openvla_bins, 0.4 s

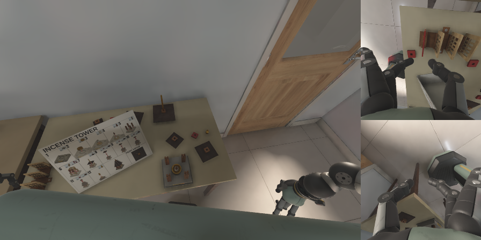R 438 340 660, -1 57 82, -37 76 -54, 30, tips 0 -25 145, 23 101 131, 0 23 146, -23 100 131. L -723 306 635, 3 63 77, -18 -76 63, 30, tips 0 25 145, 23 -99 132, 0 -23 147, -23 -103 129. Base. Camera 849, 0 -57 -82

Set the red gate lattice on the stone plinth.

128 128 128 128 128 128 59 128 128 128 128 128 128 128 128 128 128 128 128 117 146 152 128 128 128 63 128 128 128 128 128 128 128 128 128 128 128 128 128 128 128
